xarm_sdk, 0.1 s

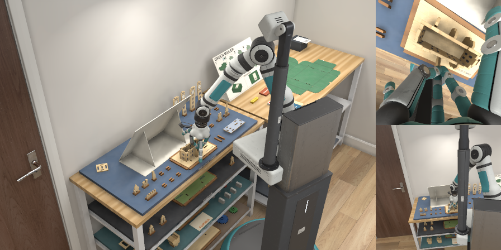R 355 285 104, 12 4 -99, -15 -99 -5, 0, tips 0 -2 144, 107 -35 134, 6 5 150, -6 5 150, -103 -34 138. Base. Camera -1073 1237 1461, 69 -43 -58, -54 -84 -1
arm.set_servo_cartesian([354.8, 285.2, 103.6, -176.8, -6.4, -8.8])
arm.set_gripper_position(0)
arm.move_thumb(0.0, -1.9, 144.4)
arm.move_index(106.7, -34.6, 134.1)
arm.move_middle(5.8, 5.1, 150.4)
arm.move_ring(-6.1, 5.1, 150.0)
arm.move_little(-102.8, -33.5, 137.7)
base.move(0.0, 0.0, 0.0)

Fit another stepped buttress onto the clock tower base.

arm.set_servo_cartesian([358.7, 286.1, 100.9, -176.9, -6.4, -8.8])
arm.move_thumb(0.0, 5.1, 139.4)
arm.move_index(100.7, -32.6, 138.1)
arm.move_middle(-4.2, -4.9, 142.4)
arm.move_ring(3.9, -4.9, 142.0)
arm.move_little(-96.8, -31.5, 141.7)
